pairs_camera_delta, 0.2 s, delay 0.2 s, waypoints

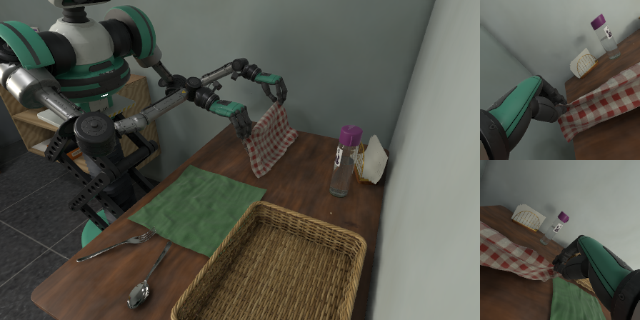R 20 -88 934, 43 85 30, 77 -17 -62, 0, tips 15 43 124, 23 51 126, 8 51 127, -12 47 122, -28 49 109. L 158 -232 1146, 43 85 30, -77 17 62, 0, tips 15 -38 124, 22 -51 126, 3 -50 125, -13 -47 122, -28 -49 109. Base. Camera 589, -2 -83 -55

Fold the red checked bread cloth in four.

R: position x=-61 y=+22 z=+54 rotation rx=+0.3 ry=-0.2 rz=+0.5 thumb thumb_x=+5 thumb_y=+36 thumb_z=-21 index index_x=-5 index_y=-24 index_z=-12 middle middle_x=-3 middle_y=-12 middle_z=-7 ring ring_x=+0 ring_y=+0 ring_z=+0 little little_x=+0 little_y=+0 little_z=+0 | L: position x=-62 y=+21 z=+55 rotation rx=+0.3 ry=-0.6 rz=+1.0 thumb thumb_x=+5 thumb_y=-37 thumb_z=-20 index index_x=-3 index_y=+24 index_z=-12 middle middle_x=+2 middle_y=+9 middle_z=-5 ring ring_x=+0 ring_y=+0 ring_z=+0 little little_x=+1 little_y=-2 little_z=+1 | base forward=+0 left=+1 turn_left=+0.0
